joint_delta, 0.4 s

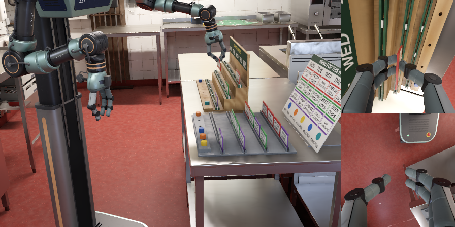R joints -24 2 133 2 -109 -89, 277 -240 169, 0 0 -100, -2 100 0, 26, tips 0 -22 146, 12 21 147, -12 21 147. L joints -10 64 90 54 -69 32, 426 591 191, 19 16 -97, -85 -47 -24, 0, tips 0 8 145, 12 -8 147, -12 -8 147. Torso joints 945. Base. Camera 976 -1212 594, -39 85 -35, 91 40 -4

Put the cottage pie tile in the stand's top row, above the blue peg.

R500501500500500500499t500499501i500500500m500500500 L415611375666655362500t500490496i500507497m500508497 B500500500
